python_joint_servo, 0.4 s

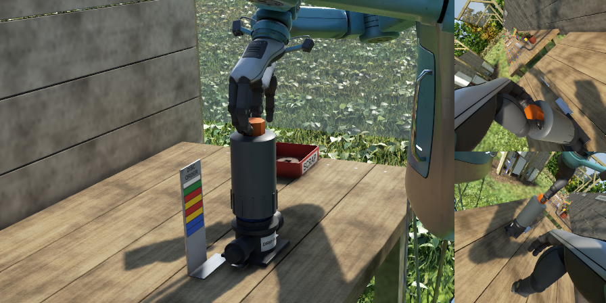R joints 49 64 -45 112 96 -67 -40, 423 -248 176, 0 0 -100, 25 97 0, 69, tips 15 4 125, 21 88 125, 4 89 125. L joints 108 -6 -102 90 92 -112 164, 413 2 239, 0 0 -100, -31 -95 0, 32, tips 16 -23 124, 20 -69 125, 4 -71 125. Torso joints 323. Base. Camera 264 1024 509, 17 -94 -30, -98 -17 -5
right.servo_j([0.856, 1.125, -0.793, 1.947, 1.670, -1.175, -0.705])
right.gripper.move(0.069)
right.move_thumb(0.015, 0.004, 0.125)
right.move_index(0.021, 0.088, 0.125)
right.move_middle(0.004, 0.089, 0.125)
left.servo_j([1.878, -0.106, -1.788, 1.569, 1.597, -1.962, 2.869])
left.gripper.move(0.032)
left.move_thumb(0.016, -0.023, 0.124)
left.move_index(0.020, -0.069, 0.125)
left.move_middle(0.004, -0.071, 0.125)
torso.move(0.323)
base.move(0.000, 0.000, 0.000)

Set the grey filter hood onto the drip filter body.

right.move_thumb(0.014, 0.005, 0.125)
right.move_index(0.021, 0.089, 0.125)
right.move_middle(0.005, 0.089, 0.125)
left.servo_j([1.874, -0.106, -1.792, 1.569, 1.594, -1.958, 2.869])
left.gripper.move(0.017)
left.move_thumb(0.020, -0.061, 0.109)
left.move_index(0.021, -0.045, 0.116)
left.move_middle(0.005, -0.056, 0.119)
